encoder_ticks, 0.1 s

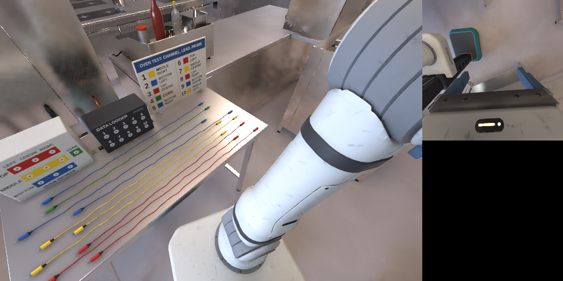R joints 91 4 95 0 81 -92, 47 -442 380, 0 0 -100, 1 -100 0, 110. Torso joints 542. Base. Head -20 50. Camera -6 120 689, 60 -22 -77, -34 -94 0
3089,2098,3130,2047,2965,1002,110,542,0,0,2048,1819,2620

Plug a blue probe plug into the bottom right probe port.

3086,2094,3133,2046,2963,1004,110,542,-2,-5,2107,1820,2620
